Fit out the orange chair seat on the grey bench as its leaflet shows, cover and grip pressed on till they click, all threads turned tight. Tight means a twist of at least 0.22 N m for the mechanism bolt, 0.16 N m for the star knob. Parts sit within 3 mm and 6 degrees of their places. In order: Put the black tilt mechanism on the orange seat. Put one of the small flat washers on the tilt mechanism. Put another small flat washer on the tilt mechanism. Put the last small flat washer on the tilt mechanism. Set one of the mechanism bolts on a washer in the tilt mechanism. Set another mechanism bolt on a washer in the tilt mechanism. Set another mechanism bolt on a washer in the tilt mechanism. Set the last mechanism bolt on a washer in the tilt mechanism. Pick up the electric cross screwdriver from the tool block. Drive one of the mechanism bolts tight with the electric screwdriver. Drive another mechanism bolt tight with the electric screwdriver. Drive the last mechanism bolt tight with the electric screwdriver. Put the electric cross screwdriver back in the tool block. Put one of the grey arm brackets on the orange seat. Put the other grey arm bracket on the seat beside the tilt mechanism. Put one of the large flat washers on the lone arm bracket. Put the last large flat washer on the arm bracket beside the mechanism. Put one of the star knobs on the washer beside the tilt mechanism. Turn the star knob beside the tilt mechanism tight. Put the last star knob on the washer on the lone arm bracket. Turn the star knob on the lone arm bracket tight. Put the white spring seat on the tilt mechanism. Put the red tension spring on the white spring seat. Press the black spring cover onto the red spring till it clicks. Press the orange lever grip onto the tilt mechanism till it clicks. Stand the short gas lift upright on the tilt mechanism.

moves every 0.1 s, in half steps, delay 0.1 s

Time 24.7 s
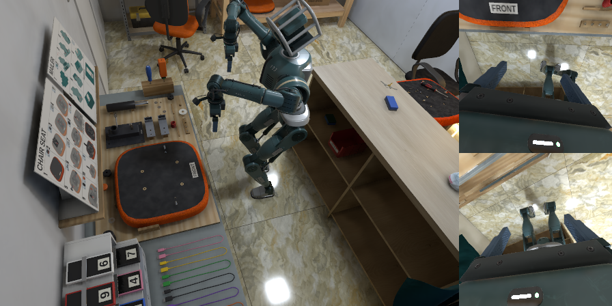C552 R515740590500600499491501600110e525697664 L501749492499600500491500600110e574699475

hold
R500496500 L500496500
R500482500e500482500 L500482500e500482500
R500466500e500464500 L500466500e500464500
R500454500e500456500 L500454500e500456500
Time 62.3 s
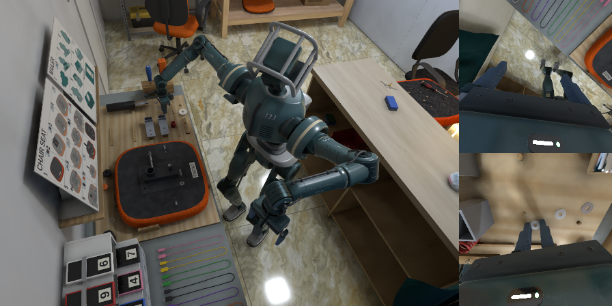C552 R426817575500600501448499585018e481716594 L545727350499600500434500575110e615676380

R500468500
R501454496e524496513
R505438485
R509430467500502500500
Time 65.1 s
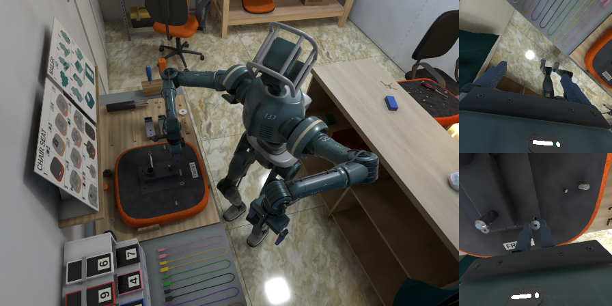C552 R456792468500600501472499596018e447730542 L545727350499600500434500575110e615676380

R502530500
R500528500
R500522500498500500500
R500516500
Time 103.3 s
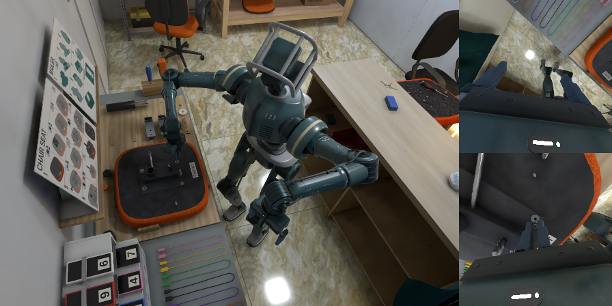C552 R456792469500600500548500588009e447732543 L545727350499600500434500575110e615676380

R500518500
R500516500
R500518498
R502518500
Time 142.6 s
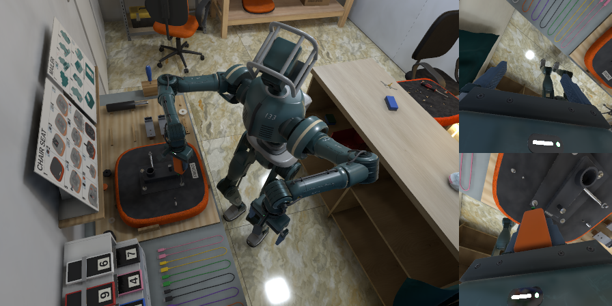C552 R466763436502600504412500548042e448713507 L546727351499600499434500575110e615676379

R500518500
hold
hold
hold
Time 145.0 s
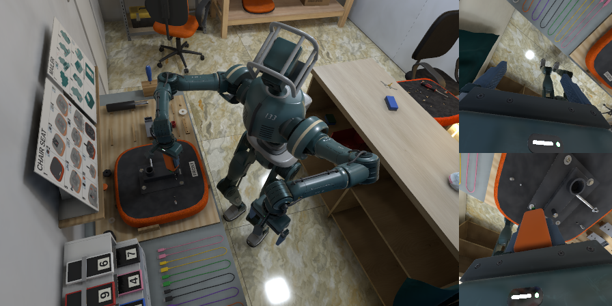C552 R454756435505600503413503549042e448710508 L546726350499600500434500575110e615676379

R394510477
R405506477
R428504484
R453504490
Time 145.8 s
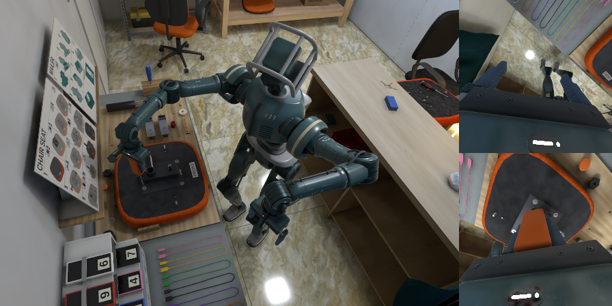C552 R424758429502600504413500549042e453711495 L545727350499600500434500575110e615676379

hold
hold
hold
R500500498
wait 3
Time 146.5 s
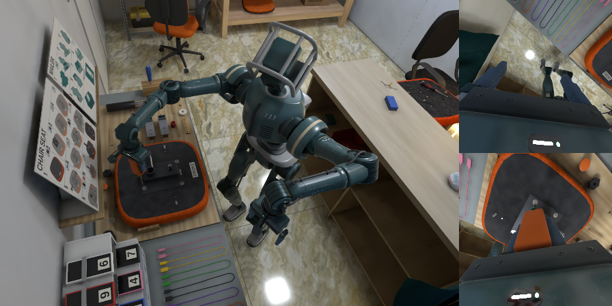C552 R424758429502600504413500549042e453711495 L545727350499600500434500575110e615676379

R502508502
R502520502498500500500e496504511
R500522502
R498516502
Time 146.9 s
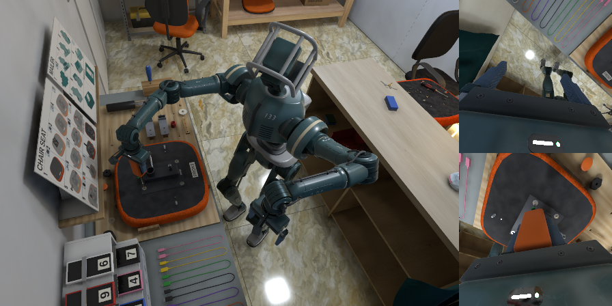C552 R424762429502600503413500548042e452712496 L545727350499600500434500575110e615676379

R500514500
R500518500
R500520500500500500500
hold
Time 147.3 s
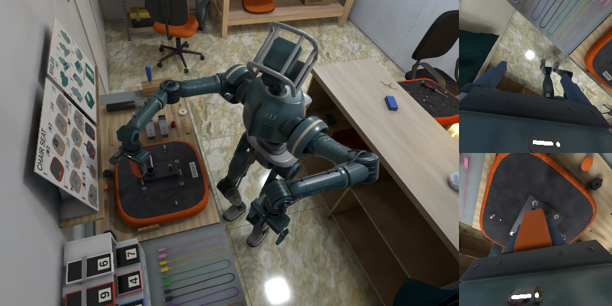C552 R424762429502600503413500548042e452712496 L546726351499600499434500575110e615676379

hold
R498520500
hold
hold
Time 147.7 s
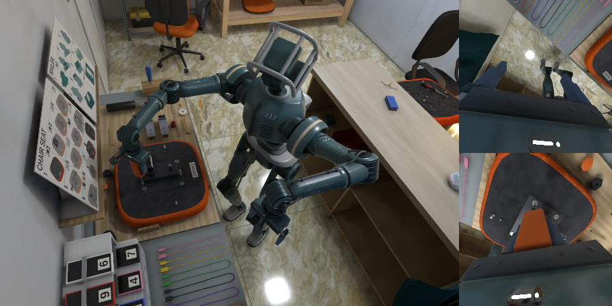C552 R424762429502600503413500548042e452713496 L546727351499600499434500575110e615676379

R498520500
hold
R498520500
hold
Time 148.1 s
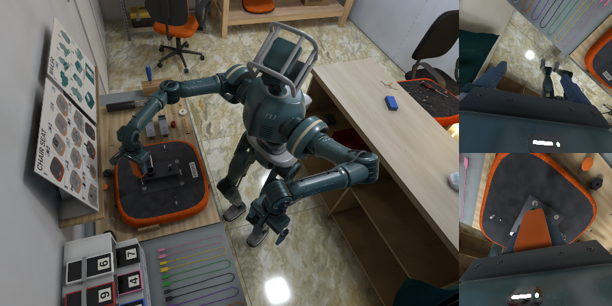C552 R424763429502600503413500548042e452713496 L546727351499600500434500575110e615676379

R500520500
hold
R498520500
R498520500
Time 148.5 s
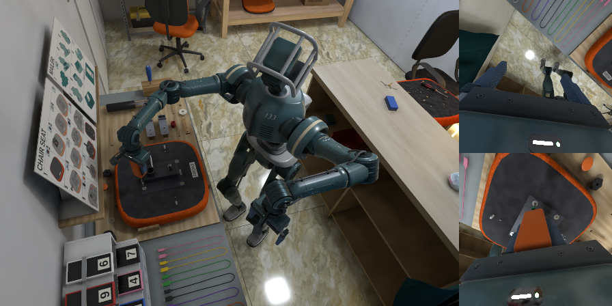C552 R424763429501600503413500548042e452713496 L546727351499600499434500575110e615676379

hold
hold
hold
R498520500
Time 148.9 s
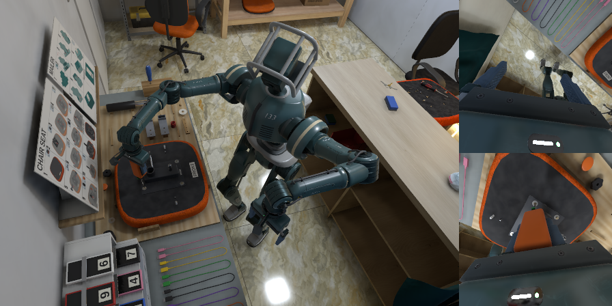C552 R424763429501600503413500548042e452713496 L546727351499600499434500575110e615676379

hold
hold
hold
hold
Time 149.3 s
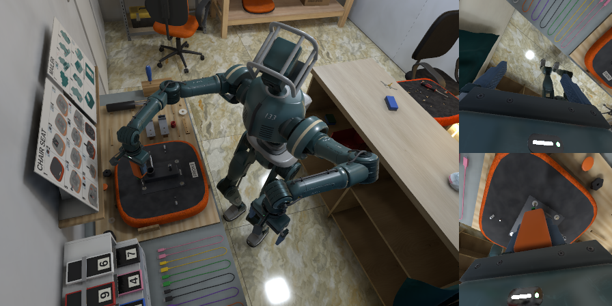C552 R424763429502600503413500548042e452713496 L546727351499600499434500575110e615676379

R500520500
hold
hold
hold
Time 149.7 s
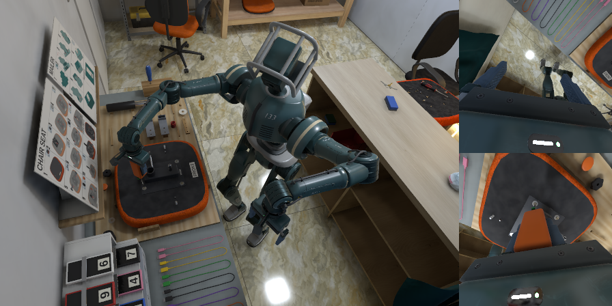C552 R424764429501600503413500548042e452713496 L546726351499600499434500575110e615676379

hold
hold
hold
hold
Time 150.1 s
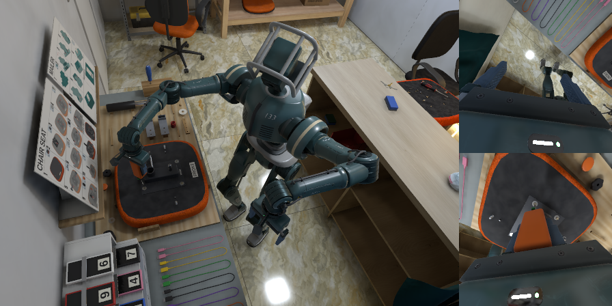C552 R424764429501600503412500548042e452713497 L546727351499600499434500575110e615676379

hold
hold
hold
hold
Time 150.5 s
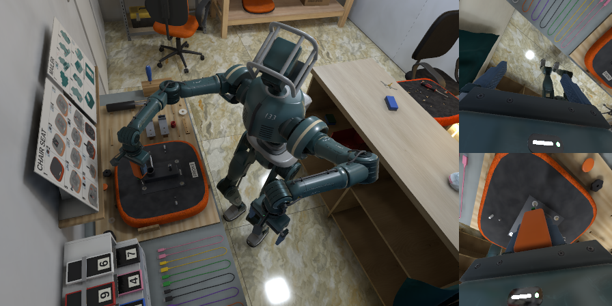C552 R424764429501600503412500547042e452713497 L546727351499600499434500575110e615676379

hold
R498514500
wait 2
R498506500
R498496500
R500488500
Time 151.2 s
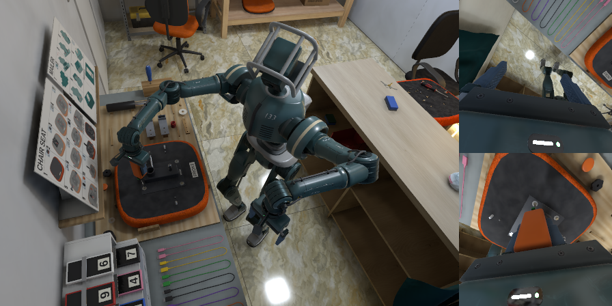C552 R424764429501600503412500547042e452713496 L545727351499600500434500575110e615676380

R500476500
R500464500
R500448500
R502434498
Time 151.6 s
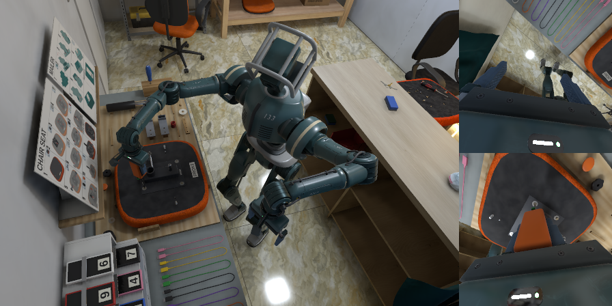C552 R423764429502600503412501548042e452713497 L545727350500600500434500575110e615677380

R502428502
R497444522
R486456544
R478474575e477486571
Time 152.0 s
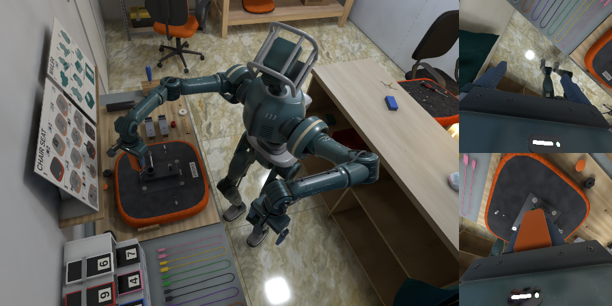C552 R423750431502600503413500549042e452707497 L546726350499600500434500575110e615676380

R475500595e472498592
R477530587
R482548566
R490548537
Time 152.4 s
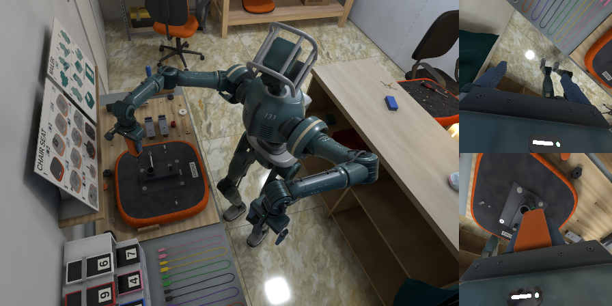C552 R418750448502600502413500549042e447707514 L545726351499600500434500575110e615676379

R497536514
R500518502
hold
R500500500
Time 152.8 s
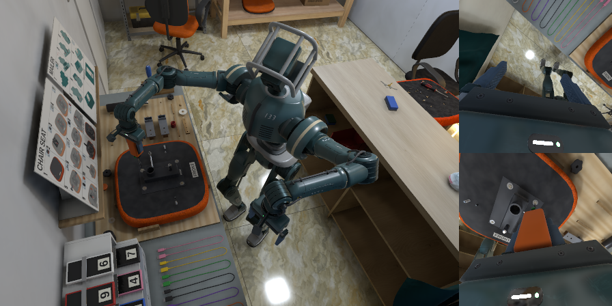C552 R417758453502600503413500548042e446711520 L545727350499600500434500575110e615676379

hold
hold
R500510500
R502520500
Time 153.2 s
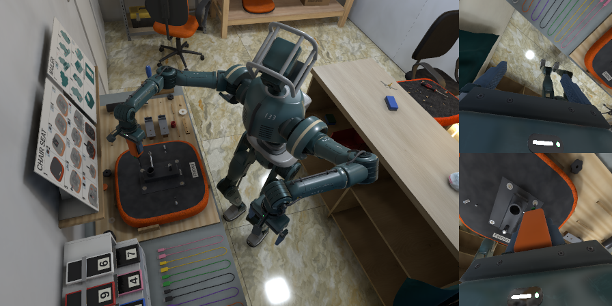C552 R417758453502600503413500549042e446712520 L545727350499600500434500575110e615676379

R502522502
R500516500
R500514500
R500518500
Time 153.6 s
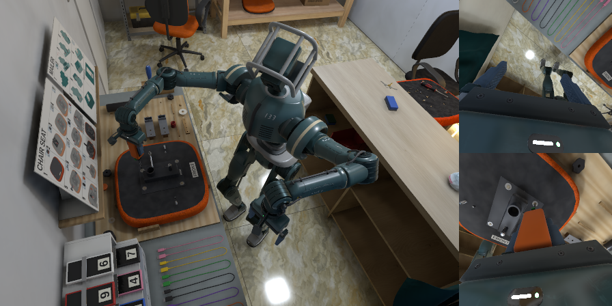C552 R417762454502600503413500549042e446713520 L545727350499600500434500575110e615676379

hold
R500520500
hold
hold
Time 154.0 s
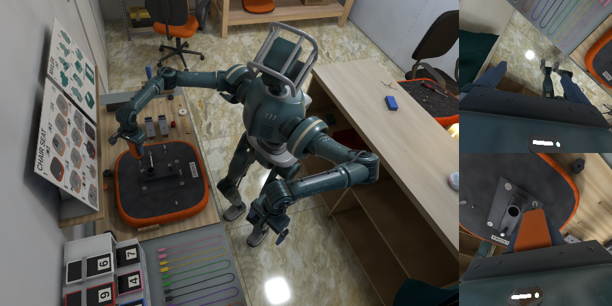C552 R417762454501600503413500549042e446714520 L546727351499600499434500575110e615676379

R498520500
hold
hold
R500520500
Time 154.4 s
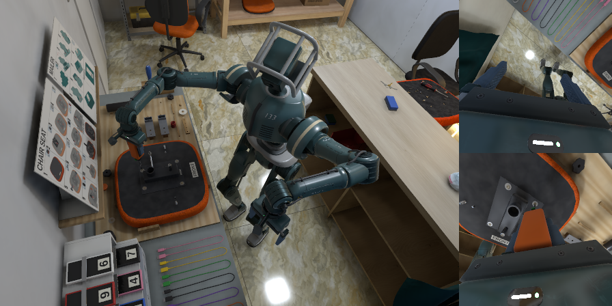C552 R417762454502600503413500549042e446714520 L546727351499600500434500575110e615676379

hold
hold
hold
hold
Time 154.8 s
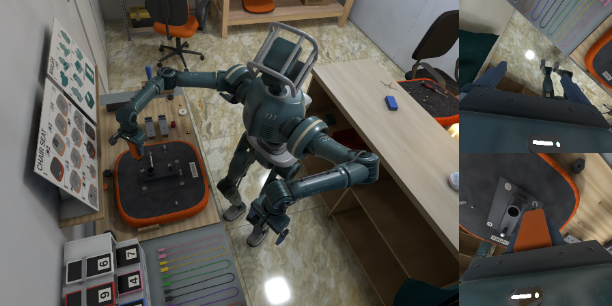C552 R417763454501600503413500549042e446714520 L546727351499600500434500575110e615676379

R500520500
hold
hold
hold
